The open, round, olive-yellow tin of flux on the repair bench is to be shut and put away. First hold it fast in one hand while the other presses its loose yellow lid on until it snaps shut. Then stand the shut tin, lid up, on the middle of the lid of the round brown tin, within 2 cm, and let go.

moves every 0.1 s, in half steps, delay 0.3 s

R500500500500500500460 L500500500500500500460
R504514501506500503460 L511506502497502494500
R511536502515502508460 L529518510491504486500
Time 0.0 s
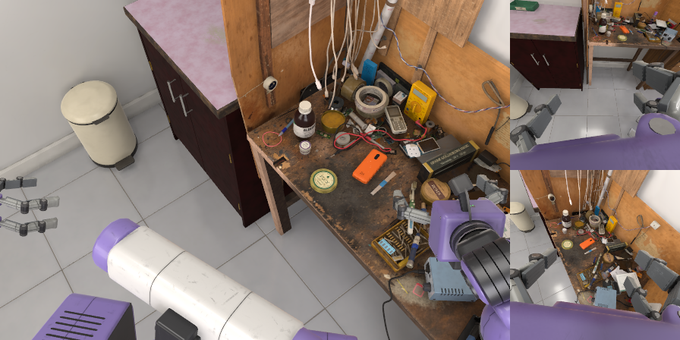C557 R570684354502559580600499497128e604706254 L370719380570555545565476428128e331736285

R517556505523504513500 L545528516485506478500
R519566506528504517460 L555532517482508473500
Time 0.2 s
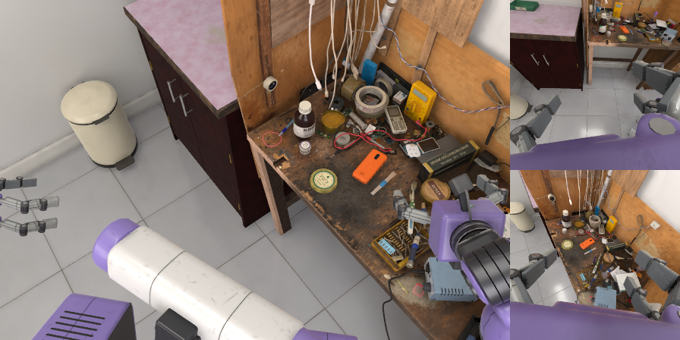C557 R570685354502558581600500497128e604708253 L371720380572554544564474428128e331736286

R520574508531506520469 L559534518480508471500
R519578509531506520500 L560536520480508471500
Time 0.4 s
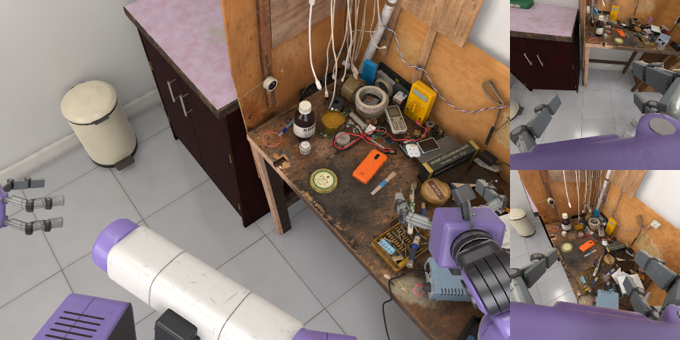C557 R572691354501551586600505496113e601718248 L376723382577551539560465428126e331738288

R518578513529508521500 L562536518480508468500
R516580518529510524500 L562534518480508468500
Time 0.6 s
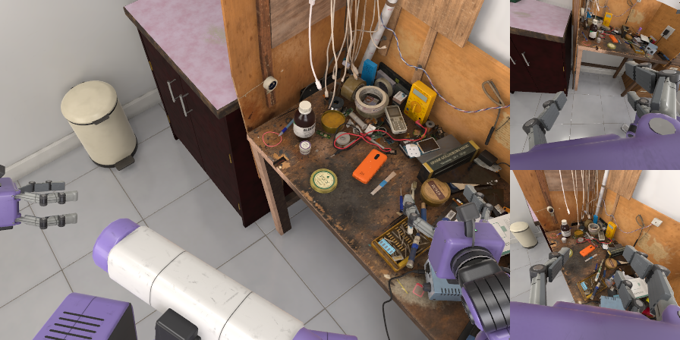C557 R575699355499541591599513495083e596732242 L382726384583545533553453430093e332740290

R513580525527514524500e403622490 L562534518479508470500
R509578532524516524500e405606503 L563532517479510470500
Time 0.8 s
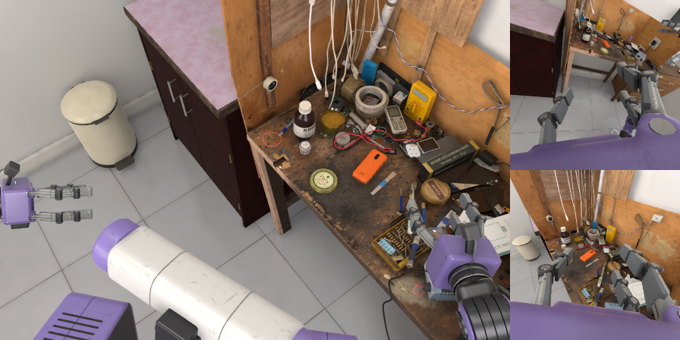C557 R577707357499531595598521494082e588747238 L389730386589537527545442432089e334743293

R503574541518518527500e421580509 L563532517479510470500
R499572548513520528500 L562532515479508470500
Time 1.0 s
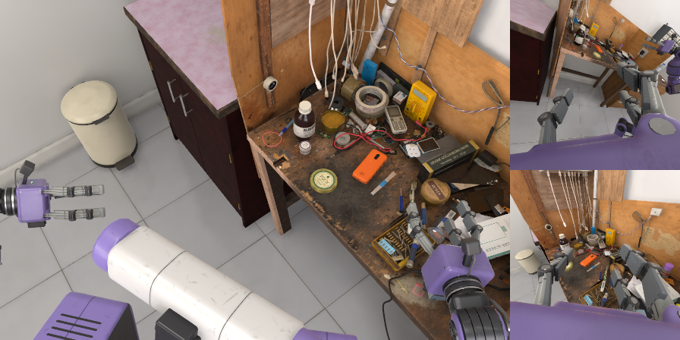C557 R578716359501521598595530492082e577760236 L396734388594528521535432436089e336747297

R489560557506522527500 L562532515479508470500
R481546566497524527500e433578615 L562530515477508471500
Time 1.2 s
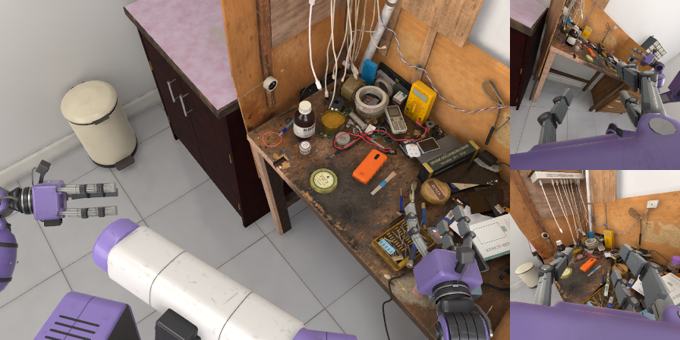C557 R578724364506513599591541489082e568769237 L403738390597519515524423441089e340751300

R475532575487526526500e449562645 L562528515477510471500
R471522579483526525500e464536659 L563530514477510471500
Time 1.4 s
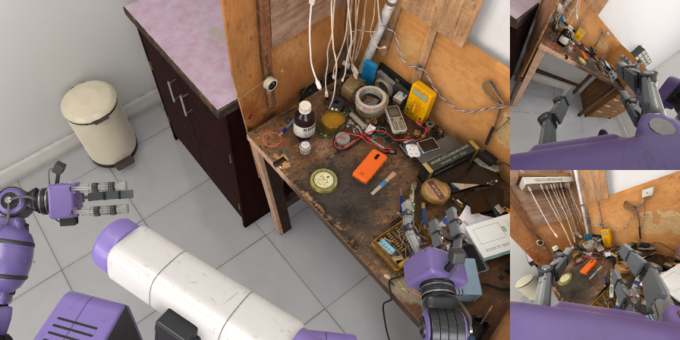C557 R578731369513511599585550483082e560778244 L410741392599508511513416447088e344756304

R470516586480526519500e471514663 L563528514477510471500
R471512595478526512500e473498664 L561526513477508471500
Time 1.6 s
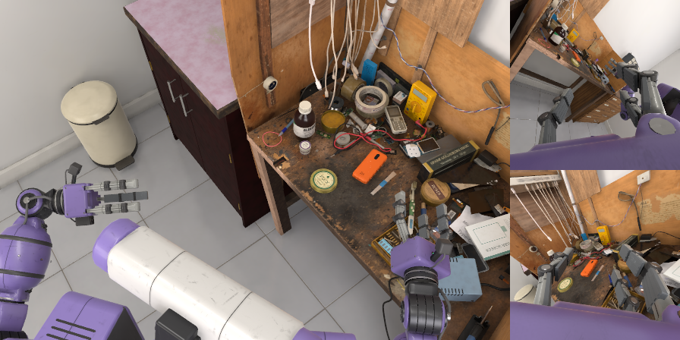C557 R575735378521517596578557474082e554785260 L417744393600498506501411454088e348762307

R472508599479524505500e475484656 L561526513477508471500
R477504600479520500500e478472640 L563526511477510471500
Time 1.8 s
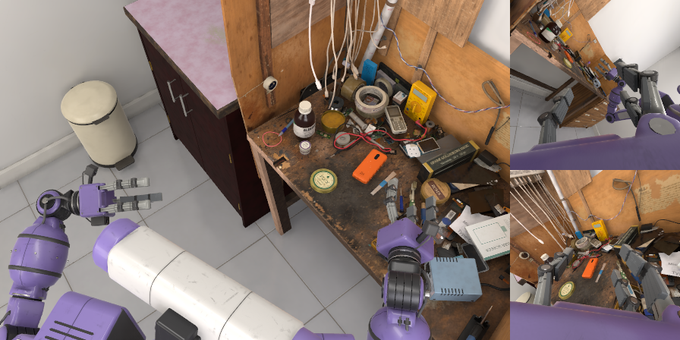C557 R572737387528525593570561462082e550787277 L424747395599487503489408462089e354767310

R481500601480518492500e483462623 L564524510477510471500
R485496603482516484500e488456608 L564524510477510471500
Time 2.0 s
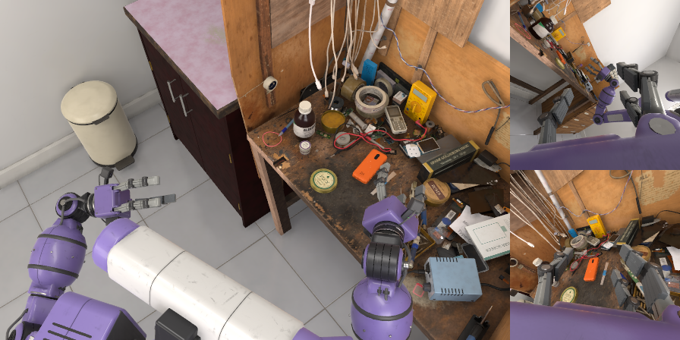C557 R568738398536533587564559451082e547786294 L431750396597476501478407471088e361772312

R489494604483512477500e492454595 L563524511476510473500
R492492604482510473500e497448587 L563524511476510473500
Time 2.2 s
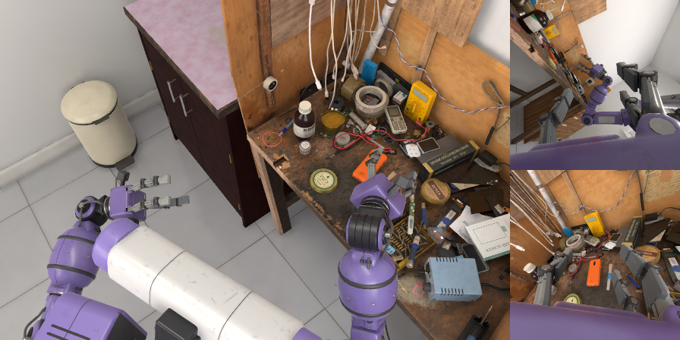C557 R566738409543538582562554443082e545781308 L438753398594466500466408480088e368776314

R497490605484506470500e498446577 L564522510476510473500
R499490605489502468500e497448565 L564520510476510473500
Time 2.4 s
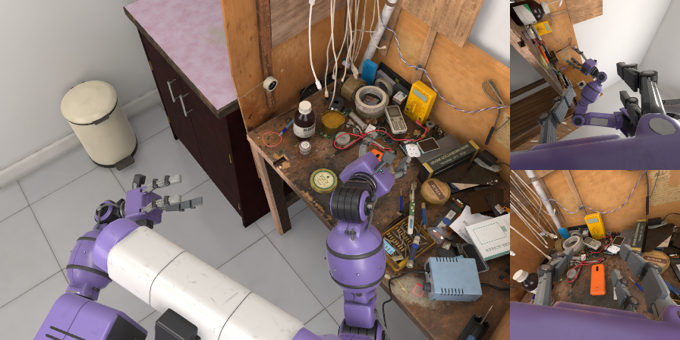C557 R565737421550540577563544436082e544776319 L445755399590455499456411490088e376780316

R502490605493498466500e500452554 L564520510476510473500
R505490605497494468500e502456545 L564520507476512473500
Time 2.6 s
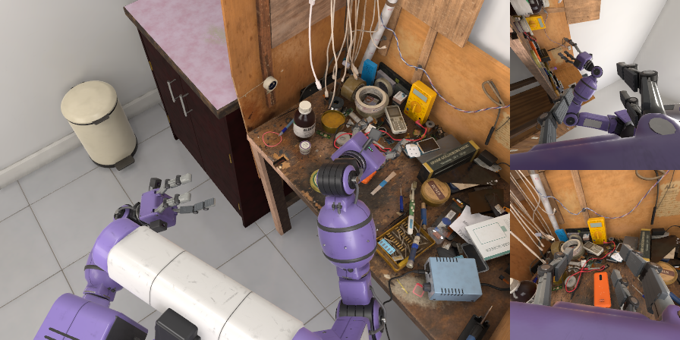C557 R564736432557539573565533431082e544770328 L452758400584446500446416500088e384784317

R506494603503486470500 L564520507476512473500
R509496600511480473500 L564518507478510474500
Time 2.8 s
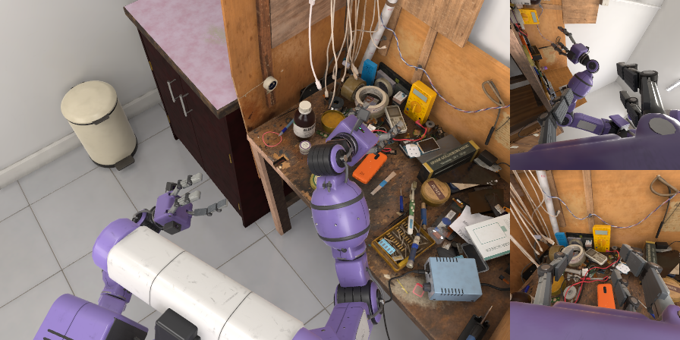C557 R564734444562533571568522430082e543764335 L459760401578437502438423510088e392786318

R511500589517476475500 L564518507478512474500
R512502576520472481500 L565518505476512473500
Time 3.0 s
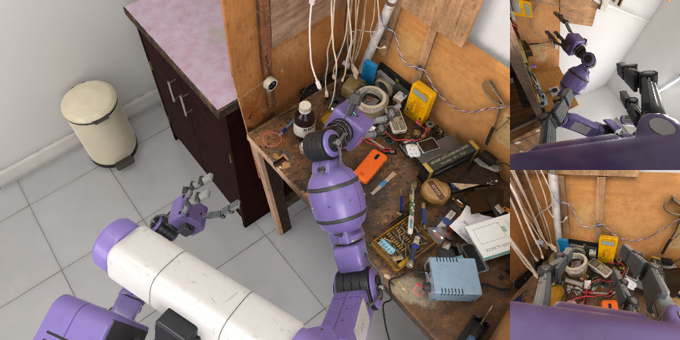C557 R565733455563526573573514433082e544760339 L466762402571430505430431520088e400788319

R513502563520468483500 L565516505476512473500
R514504553521466486500 L564514504476512473500
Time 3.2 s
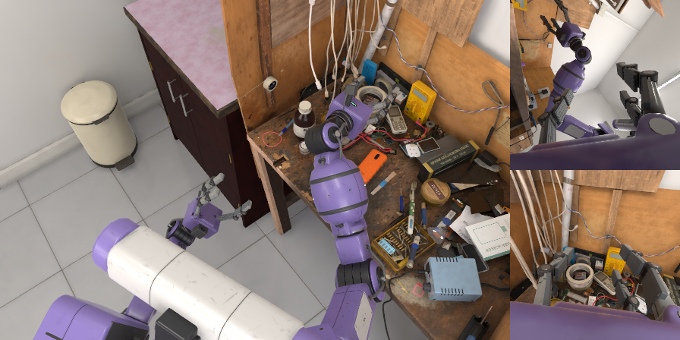C557 R566733465559515579579511439082e545757341 L473764402564423508425440529088e409789320

R511506545518466489500 L561514504476512476500
R508508539514464488500 L558512504478512477500
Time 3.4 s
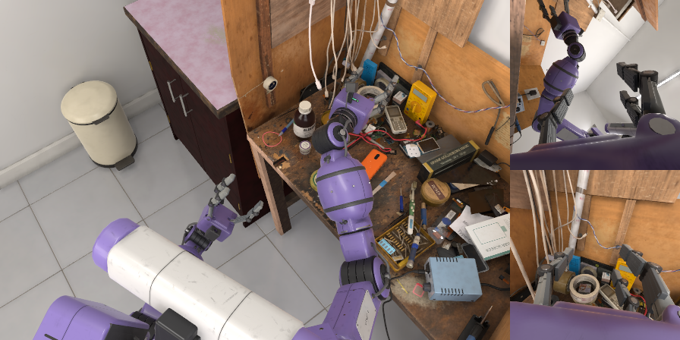C557 R567732473551505586585509449082e548755341 L480766403556418512421452537088e417789321

R509506532509462487500 L551510503481510480500
R508508524505462488500 L544508502485508484500
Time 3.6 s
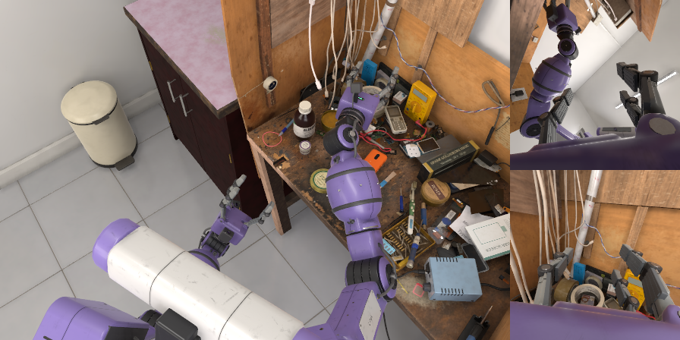C557 R568732478540497591591509460082e551754340 L487768403548414518418464545088e425788321

R505508515501462490500 L528506501491506489500
R500510508497462489500
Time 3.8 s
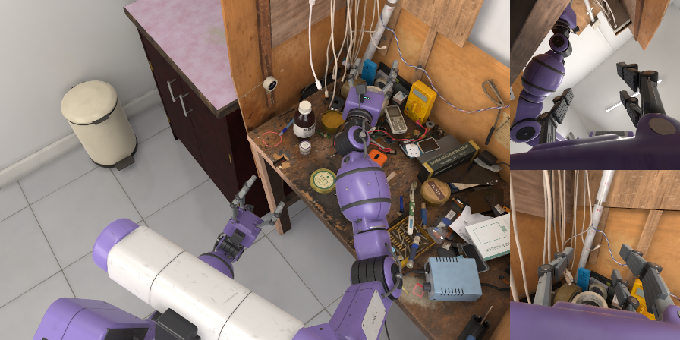C557 R568733482528492596596505473082e554752340 L493769404542412522418474551089e432787322

R500508500492464488500
R500510492487464488500
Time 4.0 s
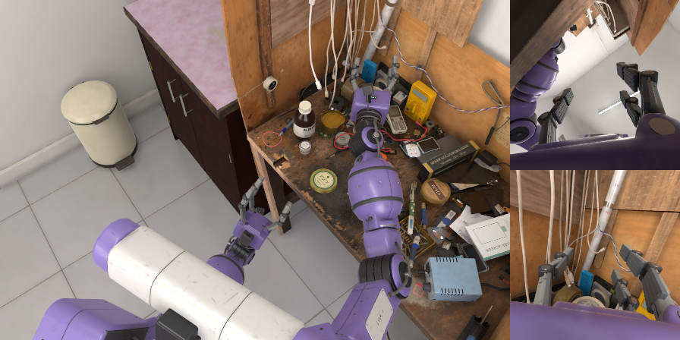C557 R568733484514490599599501486082e559748340 L496770404538411525418480553088e436786323

R499510486484464488500
R501512482481466488500
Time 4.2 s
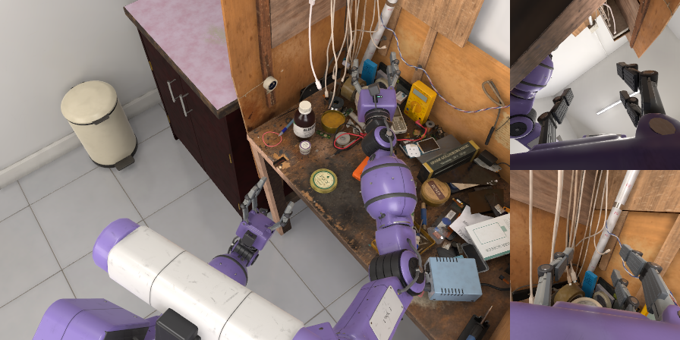C557 R568734485501492600600496499082e565742339 L496770404538411525418480554089e437786323

R495512479478468488500
R493510478475470488500
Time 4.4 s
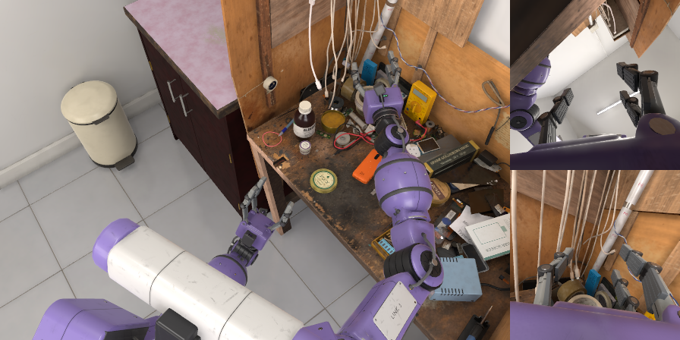C557 R568734484488498599599491512082e572733338 L496770404538411525418480554089e436786323

R487512475474472487500
R485512472472476486500
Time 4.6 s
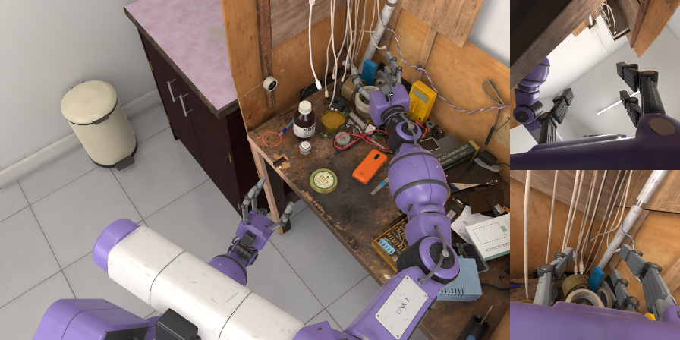C557 R567736482476506597596488524082e576724338 L496770404538411525418480554089e436786323

R479512473469480483500
R475510471467484483500
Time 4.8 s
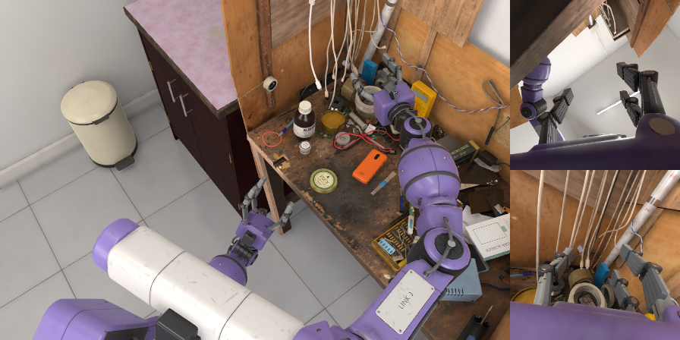C557 R566737479467516593593486535082e578716339 L496770404538411525418480554088e436786323

R467510470467488483500 L500500500
R466510469465494482500
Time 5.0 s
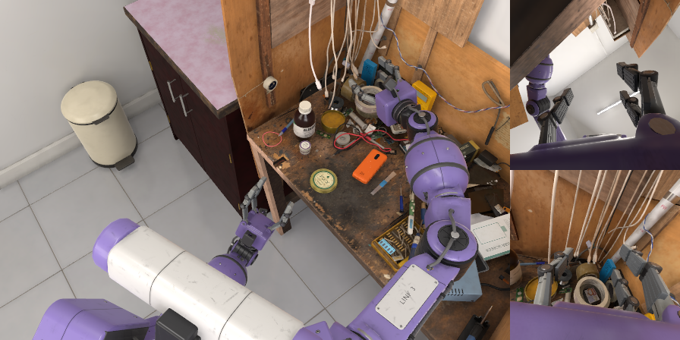C557 R563738477462527588589485543082e579709339 L496770404538411525418480554088e436786323

R463512469465498482500
R462514471466502480500
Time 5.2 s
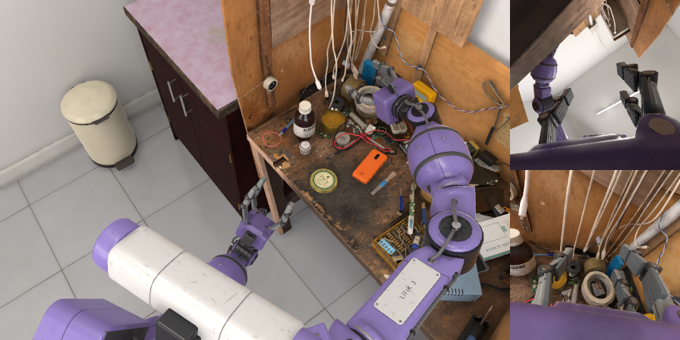C557 R559739472460544581585486550082e579700339 L496770404538411525418480554089e436786323

R459522474466504480500
R459530479466504480500
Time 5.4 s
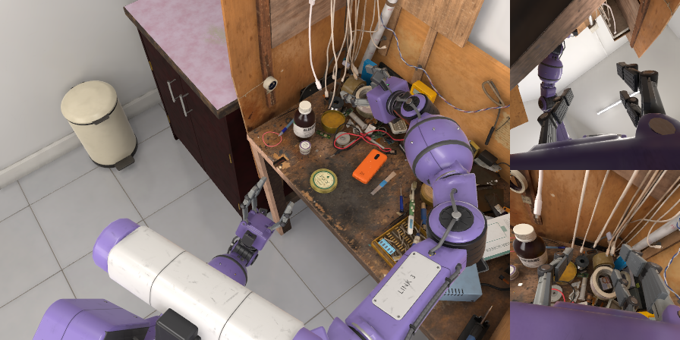C557 R556740470462553576585486552082e578691340 L496770404538411525418480554088e437786323

R463544488471504484500
R467556497477502487500
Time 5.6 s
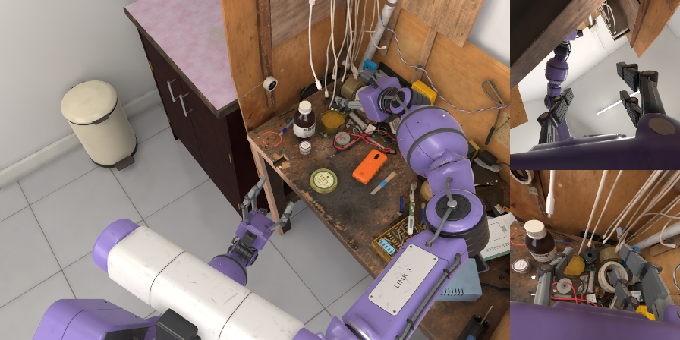C557 R552742467468564570584486552082e575683342 L496770404538411525418480554088e437786323

R476558505484502491500e455508535
R485548511
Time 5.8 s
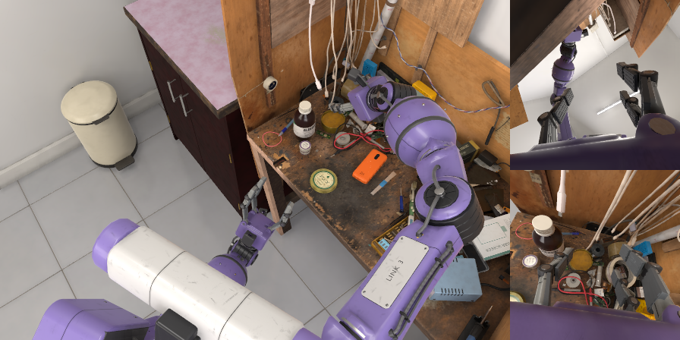C557 R548746465473573562584487552082e570680346 L496770404538411525418480554089e437786323

R492530509499500499500
hold
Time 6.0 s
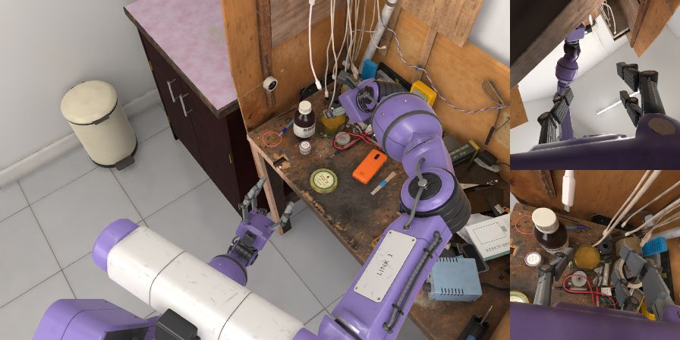C557 R545753466476578558584487552082e565681350 L496770404538411525418480554089e437786323

hold
R499500499
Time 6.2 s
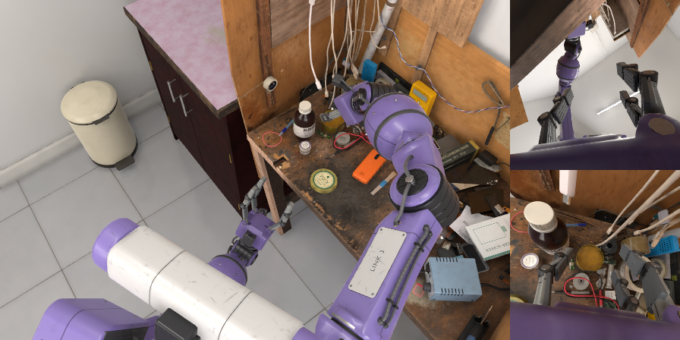C557 R544757467477579557584487552082e563683351 L496770404538411525418480554089e437786323

hold
R497510503
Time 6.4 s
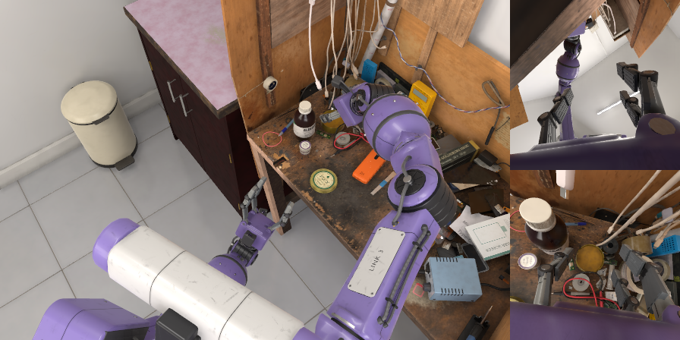C557 R544757467477579557584487552083e563683351 L496770404538411525418480554089e436786323

R493526507
R492536509
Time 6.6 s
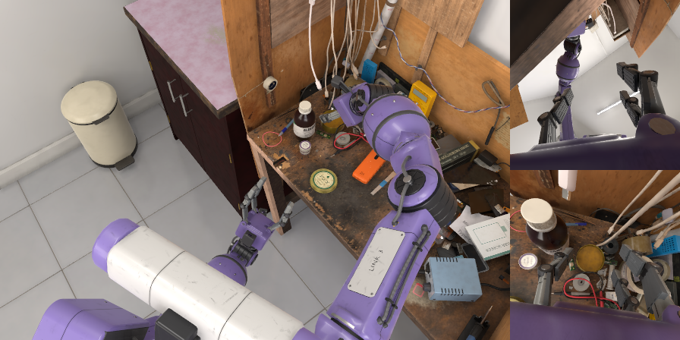C557 R544757467477579557584487552082e563683351 L496770404538411525418480554089e436786323

R495536509
R496532507
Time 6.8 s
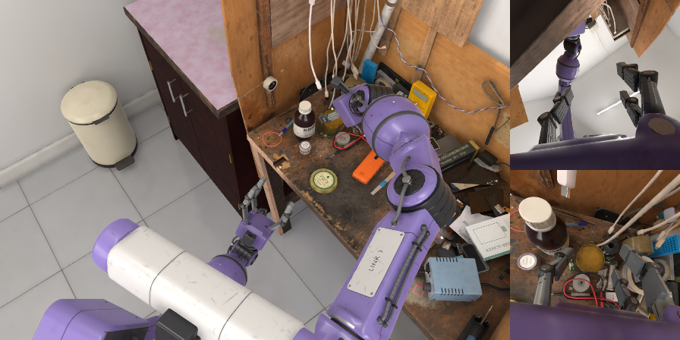C557 R543759468477579557584487553082e562685352 L496770404538411525418480554089e437786323

R495526506
R496520504
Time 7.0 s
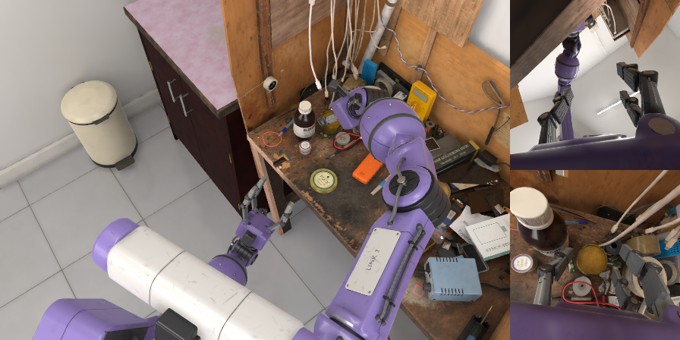C557 R543764469477579557584487553082e561688353 L496770404538411525418480554089e437786323

R497516503
R500512500
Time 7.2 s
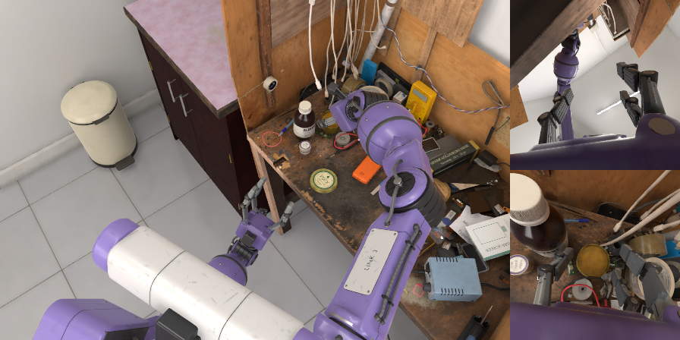C557 R542767469477579557584487553082e560690354 L496770404538411525418480554088e436786323

R500504500
hold
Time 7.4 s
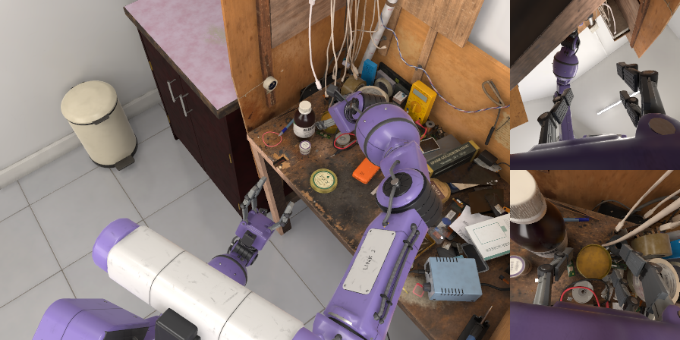C557 R542768470477579557584487552082e559692355 L496770404538411525418480554088e436786323

R500498500500500500462
hold
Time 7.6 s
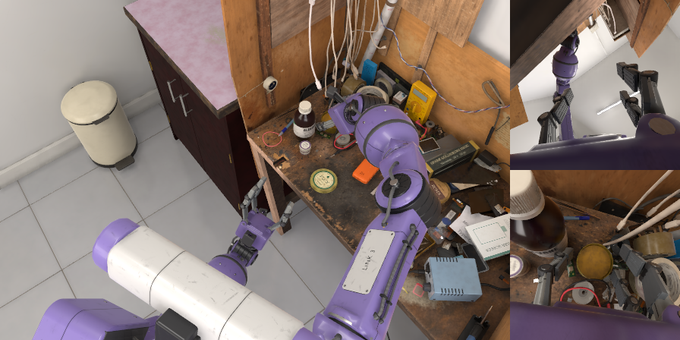C557 R542769470477579557584487552083e559692355 L496770404538411525418480554088e436786323

hold
hold
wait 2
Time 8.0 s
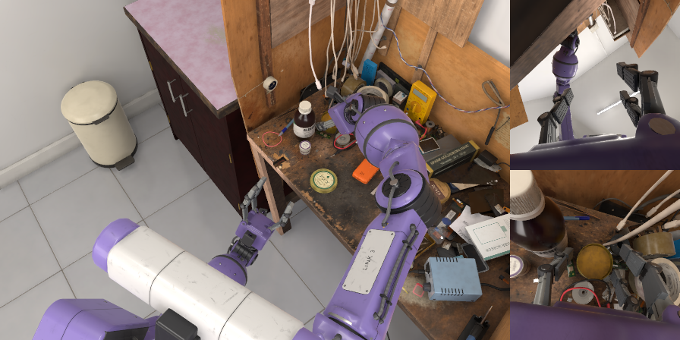C557 R542769470477579557584487553082e559692355 L496770404538411525418480554088e437786323

hold
hold
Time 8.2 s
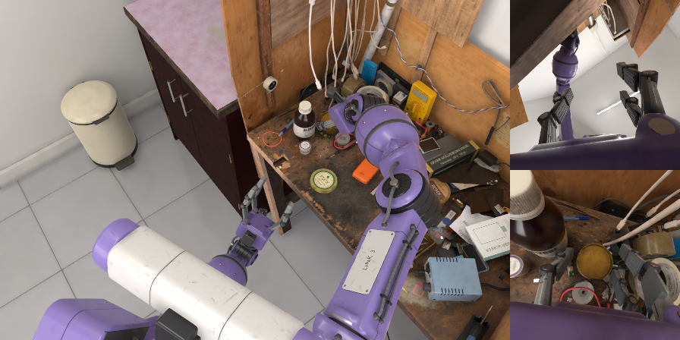C557 R542769470477579557584487552069e559692355 L496770404538411525418480554088e437786323

hold
hold
